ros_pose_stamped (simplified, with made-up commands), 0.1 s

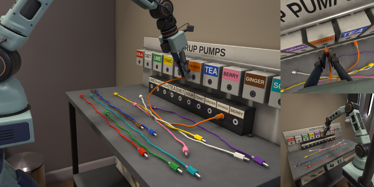R 693 -43 1034, 47 0 -88, 0 -100 0, 14. Base. Camera 60 -817 1221, 46 85 -27, 88 -47 2
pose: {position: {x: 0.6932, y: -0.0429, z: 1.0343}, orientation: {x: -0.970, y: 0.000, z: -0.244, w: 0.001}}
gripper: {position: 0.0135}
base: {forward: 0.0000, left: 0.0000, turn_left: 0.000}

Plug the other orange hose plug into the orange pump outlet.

pose: {position: {x: 0.6991, y: -0.0426, z: 1.0344}, orientation: {x: -0.970, y: 0.000, z: -0.243, w: 0.000}}
gripper: {position: 0.0000}
base: {forward: 0.0001, left: 0.0000, turn_left: 0.000}
